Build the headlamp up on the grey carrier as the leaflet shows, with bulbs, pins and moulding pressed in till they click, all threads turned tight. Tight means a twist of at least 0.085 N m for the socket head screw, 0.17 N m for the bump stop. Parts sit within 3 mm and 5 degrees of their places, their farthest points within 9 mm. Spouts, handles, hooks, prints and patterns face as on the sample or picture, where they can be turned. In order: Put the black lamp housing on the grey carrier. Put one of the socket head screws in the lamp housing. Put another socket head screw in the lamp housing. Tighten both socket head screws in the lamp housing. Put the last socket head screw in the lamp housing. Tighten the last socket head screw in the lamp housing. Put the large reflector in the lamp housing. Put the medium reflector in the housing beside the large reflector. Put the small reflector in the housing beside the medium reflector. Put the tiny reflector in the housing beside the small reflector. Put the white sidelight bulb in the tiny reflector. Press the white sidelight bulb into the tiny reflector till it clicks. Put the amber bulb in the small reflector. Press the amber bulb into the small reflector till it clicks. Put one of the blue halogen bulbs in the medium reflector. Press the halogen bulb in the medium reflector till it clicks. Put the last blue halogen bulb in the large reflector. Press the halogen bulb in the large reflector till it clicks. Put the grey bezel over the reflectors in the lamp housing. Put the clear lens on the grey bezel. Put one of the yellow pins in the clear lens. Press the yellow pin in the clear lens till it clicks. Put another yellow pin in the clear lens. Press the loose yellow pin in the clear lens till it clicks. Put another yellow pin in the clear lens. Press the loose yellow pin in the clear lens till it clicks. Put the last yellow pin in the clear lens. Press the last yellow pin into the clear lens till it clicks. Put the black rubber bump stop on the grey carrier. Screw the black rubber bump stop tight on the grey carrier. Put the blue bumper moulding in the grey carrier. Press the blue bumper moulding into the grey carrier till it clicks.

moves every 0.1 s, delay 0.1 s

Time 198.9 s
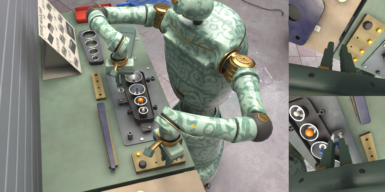C546 R474735492499600500400499497010e446690558 L516733397500600501453499588015e586696405

B477520433
B475521428
B475522428
B477520433
B480517441
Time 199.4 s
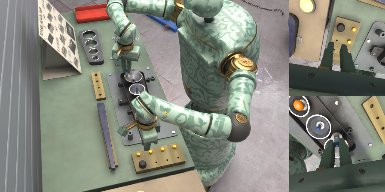C546 R481735518499600500403499523010e474690592 L497732415500600501478499597015e564696404

B484513454
B489509470
B495504486
hold
hold
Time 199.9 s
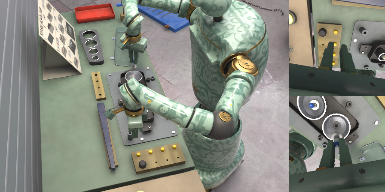C546 R487735529499600500406499535010e485690601 L490732425500600501490499599015e557696406

hold
hold
R501510499
R500521498
R500524498
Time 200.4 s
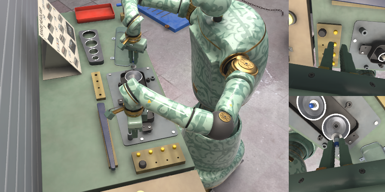C546 R486736529499600500406499534010e485691601 L490732425500600501489499599015e557696406

R501520498
R501512499
hold
hold
hold
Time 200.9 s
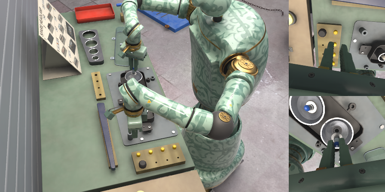C546 R486745528499600500406499534010e484696600 L489732425500600501489499599015e557696406

R500507500
R500514500
R500518500
R500516500
R501513500
